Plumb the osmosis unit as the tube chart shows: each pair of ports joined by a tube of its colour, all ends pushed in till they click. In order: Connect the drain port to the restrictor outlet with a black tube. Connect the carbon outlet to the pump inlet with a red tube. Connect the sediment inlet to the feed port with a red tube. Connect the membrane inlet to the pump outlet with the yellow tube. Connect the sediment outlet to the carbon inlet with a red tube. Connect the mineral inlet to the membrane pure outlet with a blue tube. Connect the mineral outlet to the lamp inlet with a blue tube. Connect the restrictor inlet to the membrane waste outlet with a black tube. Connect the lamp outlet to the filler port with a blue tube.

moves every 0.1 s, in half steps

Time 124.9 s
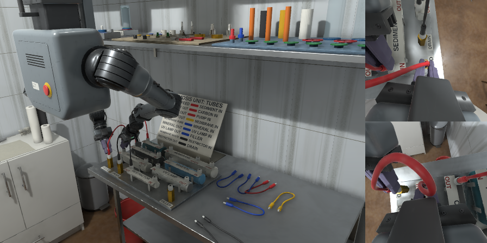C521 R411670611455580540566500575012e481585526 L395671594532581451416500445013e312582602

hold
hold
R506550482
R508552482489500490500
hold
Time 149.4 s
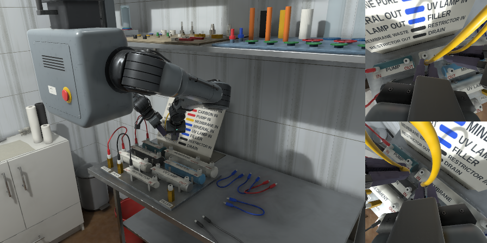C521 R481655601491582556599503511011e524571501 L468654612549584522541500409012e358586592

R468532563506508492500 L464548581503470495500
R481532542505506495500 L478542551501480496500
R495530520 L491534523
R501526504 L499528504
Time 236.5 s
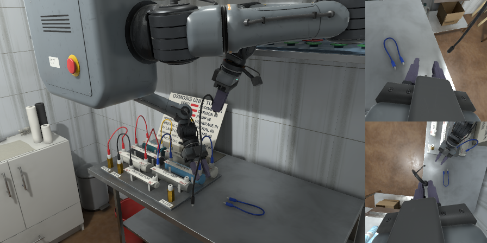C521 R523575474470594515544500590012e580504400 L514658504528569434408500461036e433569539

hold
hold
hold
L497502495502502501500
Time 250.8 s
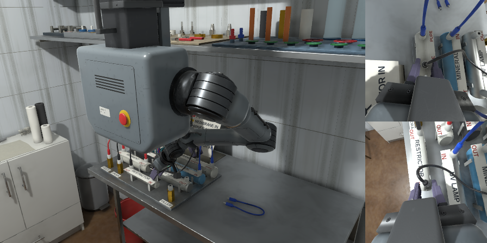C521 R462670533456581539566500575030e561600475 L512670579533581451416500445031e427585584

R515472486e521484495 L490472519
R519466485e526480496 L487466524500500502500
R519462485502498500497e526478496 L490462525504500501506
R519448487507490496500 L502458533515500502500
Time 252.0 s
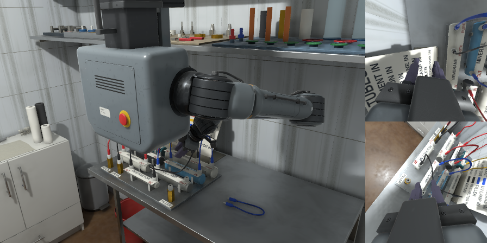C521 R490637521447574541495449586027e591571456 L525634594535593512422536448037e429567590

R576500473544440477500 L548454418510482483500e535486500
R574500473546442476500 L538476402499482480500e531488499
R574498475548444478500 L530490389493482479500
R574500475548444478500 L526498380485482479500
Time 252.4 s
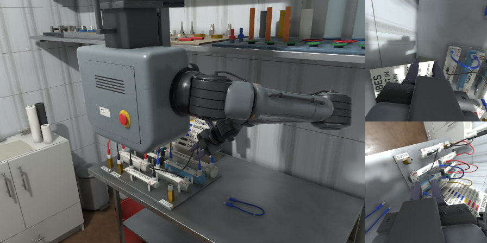C521 R507637516442570541453429552027e598566435 L534627573545587520437547439037e436565590

R574500475550444475500 L525498378478484479500
R574504475550446475500e505478429 L524498381474482480500
R574514475550448477500e502480440 L526500380474482480500
R576536473552448477500 L528500380474482480500
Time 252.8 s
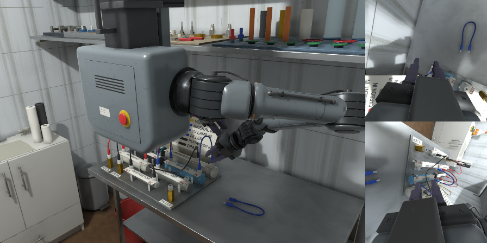C521 R523638510436565542429430500027e599561420 L540627546557581512453544423037e444573586

R574558475554448476500 L524498381473482482500
R574576473554450476500 L524498381473484484500
R574584475554452476500 L524498381474486486500e560534460
R574586475556452476500 L524498379475492490500e565528455
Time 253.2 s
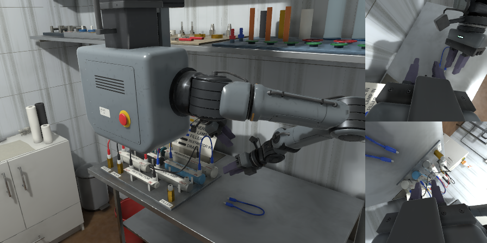C521 R540653504431559542428454448027e598564415 L546626520566575504469532411037e457581579

R570586476556454476500 L522500381476496496500e566528451
R555586480552458477500 L516502391477498498500
R540582486547464480500 L506502408477500498500
R519566493532476486500 L486506450479502499500e481542488
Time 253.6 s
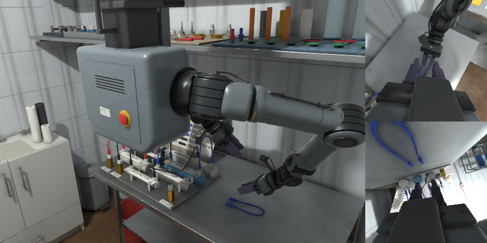C521 R553672500427554542446492416027e597571422 L549627496568573492472516405037e469588568

R506544499517488492500 L469510493479502499500e434542516
R500524502 L462510522479500497500e408530535
L463508532483500496500e404516538
L475506525489502499500e432508525
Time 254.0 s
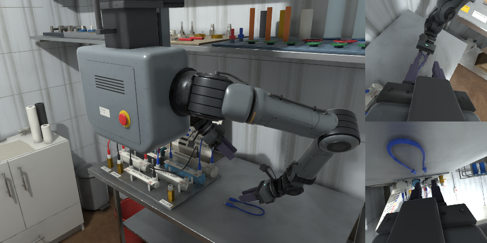C521 R553678500427553542451500413027e596575425 L542629498569570482472503404037e452594574

R502500500 L489502513494502500500
L497502505
hold
hold
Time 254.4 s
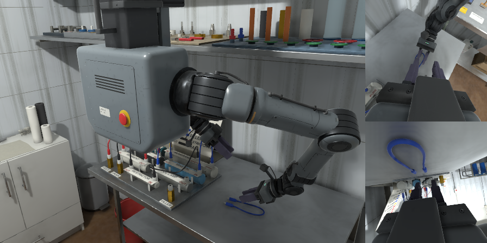C521 R553678500427554542450500413027e596575425 L540629499569569479471500404037e447595575

R495504503
R487510507
R471522517
R457534525502500501500
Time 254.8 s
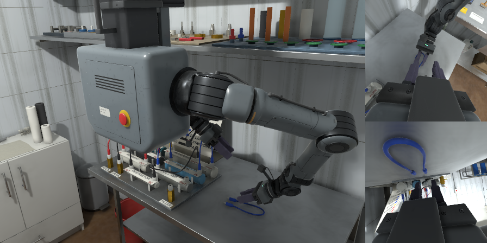C521 R550681502427554542450500413027e595577427 L540629499569569479471500404037e447595575

R449542529
R455542526 L498500500
R467532518
R482524511500500500473
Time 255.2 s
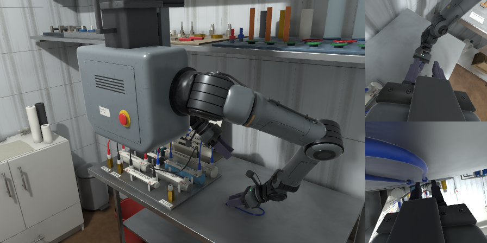C521 R541689507426553542450500413027e591586433 L540629500569569479471500404037e447595575

R491514506
R496506501
R500502500
hold
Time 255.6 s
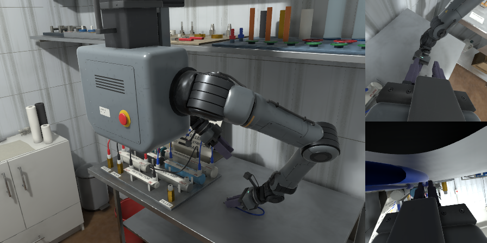C521 R539691508426553542451500413012e590588434 L540629500569569479471500404037e447595575

hold
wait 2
R502494500
R502484500
R500462500498502500500
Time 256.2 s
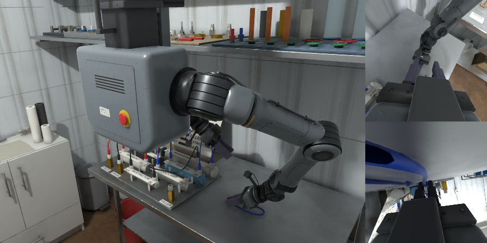C521 R540689508426553542450500413012e591586434 L540629500569569479471500404037e447595575

R502442500496504501500
R506426499487510505500
R511420495474520513500e522446464
R515430494459534518500
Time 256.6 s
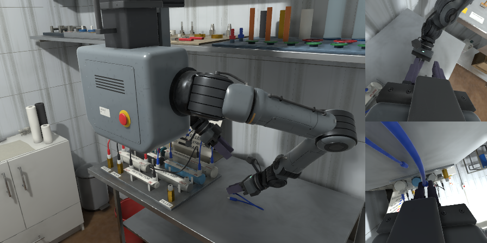C521 R541673507428555543440485421012e596576427 L540629500569569479471500404037e447595575

R519446493448544521500
R520458491444548524500
R523462492445550526500
R525464492447552526500
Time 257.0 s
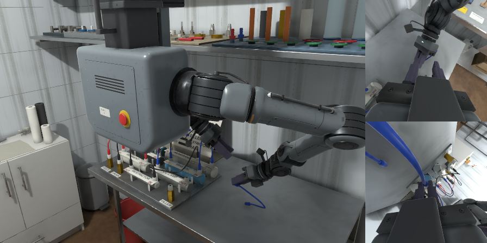C521 R546663506434561545425446462012e597570417 L540629500569569479471500404037e447595575

R523464492447554526500
R523464492447556526500
R523464492449556525500
R523464492453556526500
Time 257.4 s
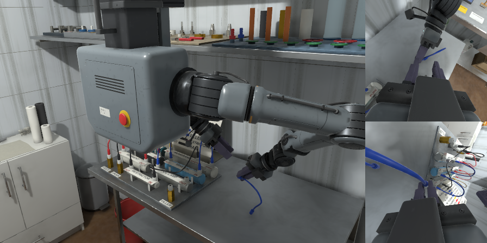C521 R551655504441567546433428519012e597566409 L540629500569569479471500404037e447595575

R523464492453558526500e498480474
R523464492453560526500e498476474
R523464492455560528500e498478476
R522464490457560527500
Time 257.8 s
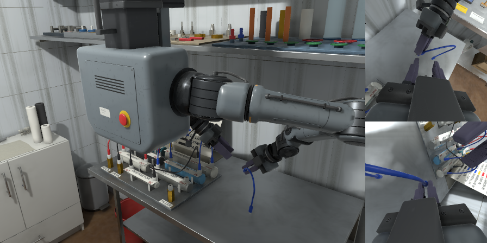C521 R556647502449572547467433567012e596561403 L540629500569569479471500404037e447595575

R522464490457562527500
R523464492460564529500
R523464492462564528500
R521462493464564528500
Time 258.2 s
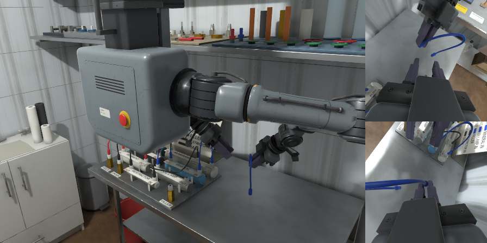C521 R561639500457576548518455588012e595558397 L540629500569569479471500404037e447595575

R523462492464566528500
R523464492466566527500
R522464490468566529500
R520466491472564528500
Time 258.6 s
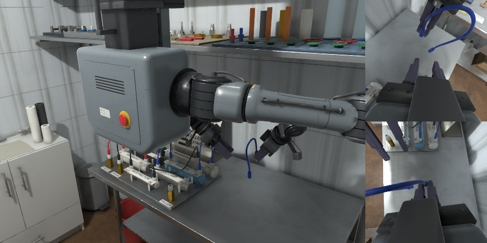C521 R566631498464580548566485573012e593556393 L540629500569569479471500404037e447595575

R519470493475556523500e498484492
R514480497483538515500
R508490498492522508500
hold
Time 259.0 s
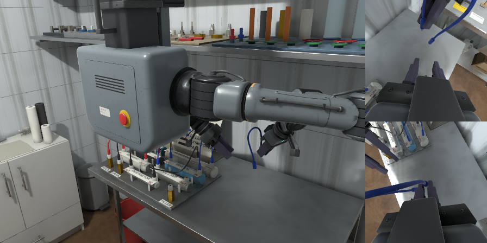C521 R569627497469582548584500555012e593554391 L540629500569569479471500404037e447595575

R500498500
hold
hold
hold
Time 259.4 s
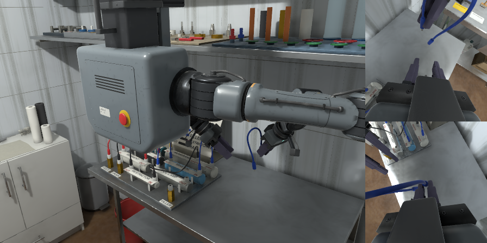C521 R569627497469582548583500555012e593553391 L540629500569569479471500404037e447595575

hold
hold
L503502497500498500500
L511504493504494499500
L529508485508488500500
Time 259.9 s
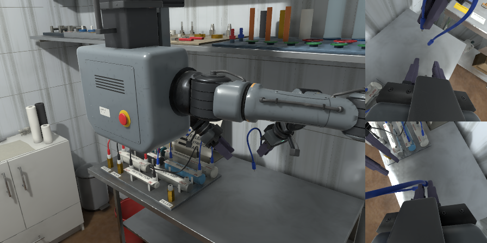C521 R569627497469582548583500555012e593553391 L541630499570569481473502404037e449595574

L546514476515480501500
L557520471518476500500
L560522469518476500500
L554524476514480499500
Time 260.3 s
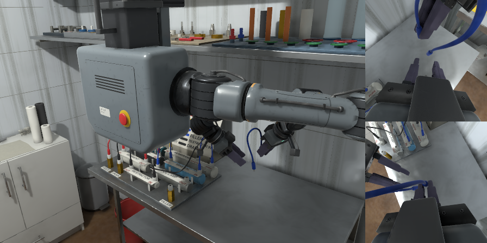C521 R569627497469582548583500555012e593553391 L553633493571570501489513402037e467599561

L544524485510486500500e549494463
L530520497e530482488
L519516501502498500464
L509510502
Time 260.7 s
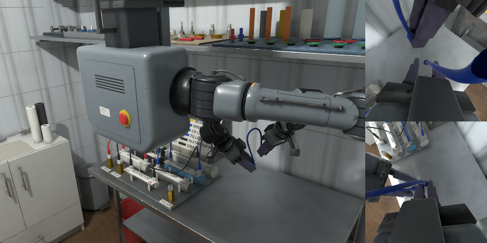C521 R569627497469582548583500555012e593553391 L560638492571570510495518402037e475597556

L504504501
hold
R500500500
hold
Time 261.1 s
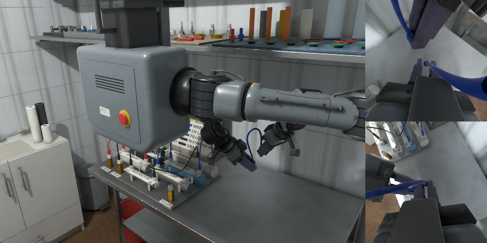C521 R569627497469582548583500555012e593553391 L561639492571570509495518402015e475596557

hold
hold
hold
B497502500
B491509500
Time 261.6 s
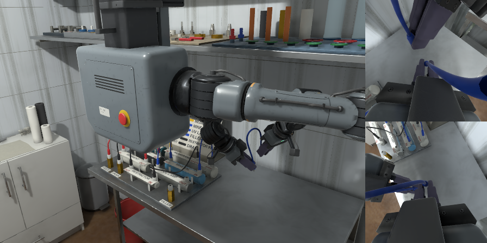C521 R568627497469582548583500555012e592553391 L560638492571570509495518402012e474596556

L498502499 B482518500
B473526500
B466533500
B461539500
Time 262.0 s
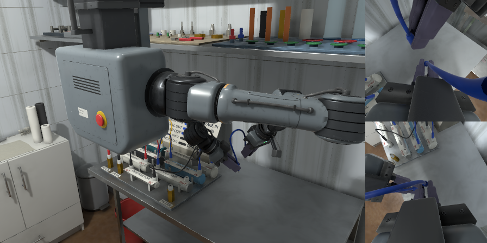C521 R551627496469582548583500555012e577553390 L543639490571570509495518402012e459596555

B457543500
B456544500
B457543499
B459541499
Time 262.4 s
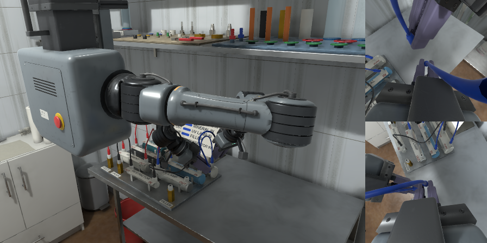C521 R523627494469582548584500555012e550553388 L515639489571570509495518402012e432596554

B464536500
B471529500
B480520500
B488512500
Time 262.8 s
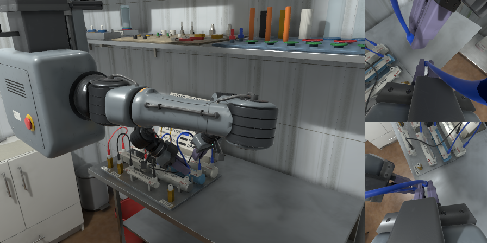C521 R506627493469582548584500555012e531553387 L498639488571570509495518402012e414596553

hold
hold
hold
hold
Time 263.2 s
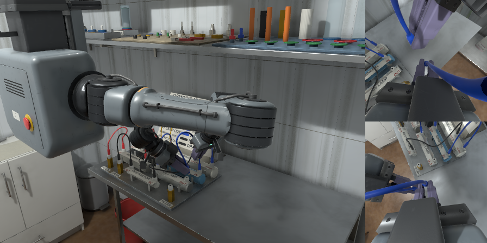C521 R506627493469582548583500555012e530553387 L498639488571570509495518402012e412596553

hold
hold
hold
R498508509 L496504507499502502500
R494520526 L486510520497502505500
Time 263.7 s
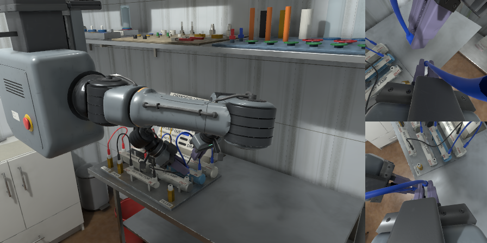C521 R506628494469582548584500555012e530554388 L498639488571570508494518402012e412596554

R487546563502500501500 L470524547492506510500
R481572597505500503500 L452540572487510515500e431482571
R475592622505500503500 L441552593484514520500e411476580
R472602628504500501500 L437558596485514522500e402480572
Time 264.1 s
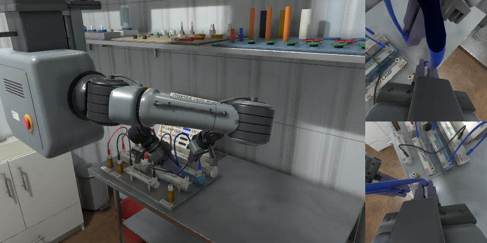C521 R502642513467580549583500556012e535562409 L488647503563578498486509401012e398593567

R475598605504502501500 L447560579488512517500e415490548
R481586573 L463560557490508511500e436500526
R491566537 L480552528
R498546515 L491542513
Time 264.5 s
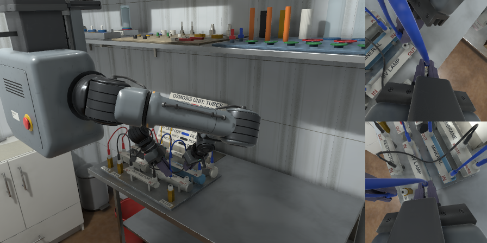C521 R498661531466579551584500555012e533573428 L480660516555583489480500402012e383593573

R500532502 L499530502
R502522500 L500522502
R500512500 L500514500
R500506500 L500508500
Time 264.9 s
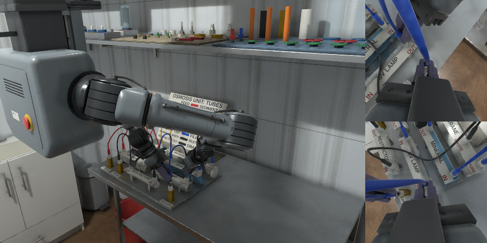C521 R498666531467579551584500555012e532576429 L479665516555583489480500402012e382595572

hold
hold
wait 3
R502500500 L502498500
hold
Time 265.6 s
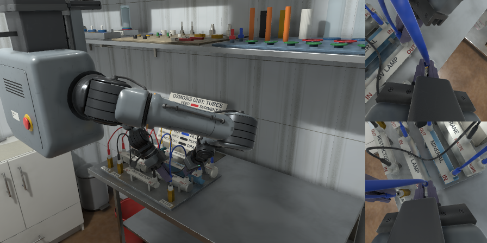C521 R498666531467579551584500555012e532576430 L480665516555583489480500402012e382595572

hold
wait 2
R500502500498500499500 L498502500
R500510500495500497500 L498508500
R499518502495498497500 L499516502
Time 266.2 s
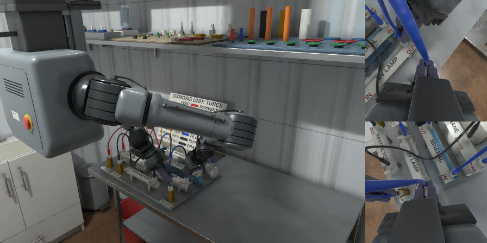C521 R498667531468580550584500555012e532576431 L479666516555583489480500402011e382595572

R498526500 L498524500
R500532498498500500500 L498530499
R499538494 L492538500500500502500
R497542488496502499500 L485550499501500506500
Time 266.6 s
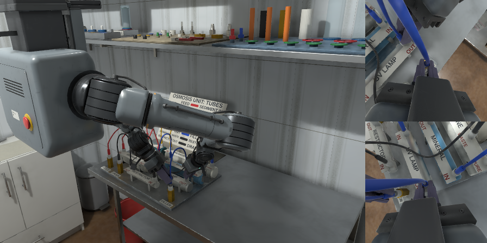C521 R498671531466580549583500556012e531578432 L479668516557581488480500402012e380596572

R494544485493502498500e495512512 L484554500500500510500e508512492
R494540483 L485534499e507504496
hold
hold
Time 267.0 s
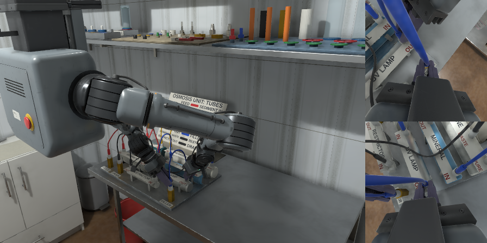C521 R498672531466580550583500556012e531578432 L479671516556582488480499402012e380597571

R497528486 L489524499501500506500
R498518490493502496500 L494514500503500503500
R499506496 L498504500
R502496500496500499500 L500496502500500502500
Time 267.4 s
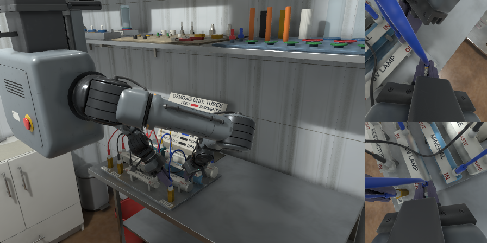C521 R498672531467581549583500555012e531578432 L479671516555583489480500402012e381597571

R502494500498500499500 L502494501
hold
hold
hold
R502496500500500500518 L502496501501500498518
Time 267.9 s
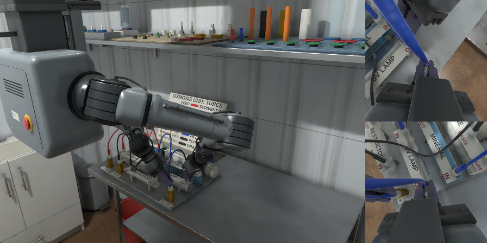C521 R498672531468581549583500555012e531578433 L479671516555583488480500402012e382597571

R502498500
L502498501
hold
hold
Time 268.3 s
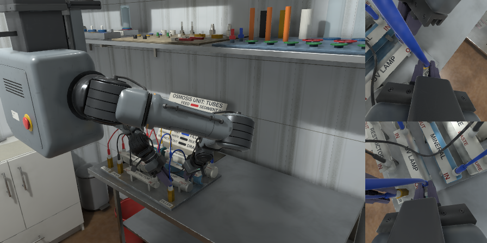C521 R498672531468581549583500555012e531578433 L480670516555583489480500402025e381597571

hold
hold
hold
hold
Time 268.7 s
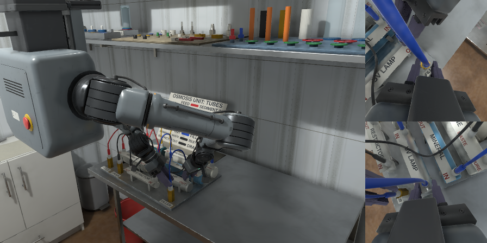C521 R498671531468581549583500555030e531577432 L479670516555582489480500402030e381597571

hold
hold
R501498498 L498498500
R503494495 L494492501
R506484490 L488482503
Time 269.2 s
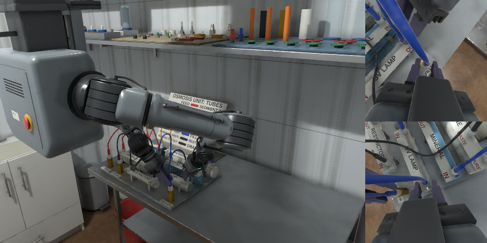C521 R498670530468581549583500555030e532577432 L478669517556582489480500402030e381597572

R511472485 L481474505
R514464480 L476466504
R513458476 L476458504
R507446471 L479442505e493470520
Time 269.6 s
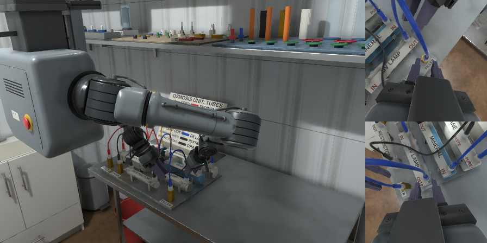C521 R501662525468581549583500555030e534573426 L473660517556582489480500402030e377594575

R504428468 L479424505e498458525
R501410461 L479402505e504450526
R497400455 L476388504e511440526
R496412460 L476390504e516436523
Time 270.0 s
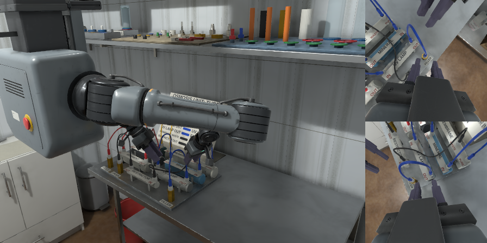C521 R501642516468581549584499555030e536563414 L468638519556582489480501402030e377583580

R497434472 L481404505e517438518
R499464486 L486436503
R499486496 L492466502
L498488500
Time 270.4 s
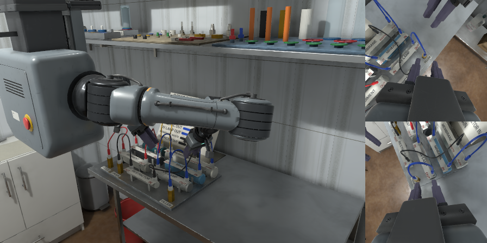C521 R501635514468581549583500555030e535559409 L466626519556582489480501402030e379573583

R500500500 L500496500
hold
hold
hold
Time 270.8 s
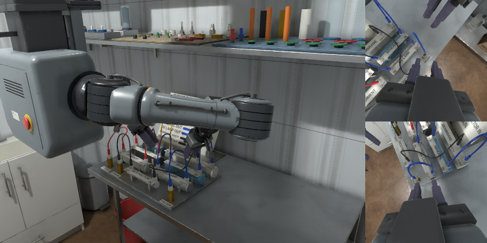C521 R501635514468581549583500555030e535559409 L466626519556582489480500402030e379573583

hold
hold
hold
hold
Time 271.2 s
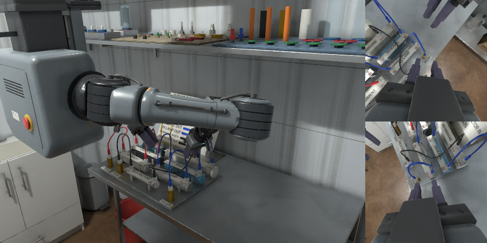C521 R501635514468581549583500555030e535559409 L466626519556582489480500402030e379573583

done
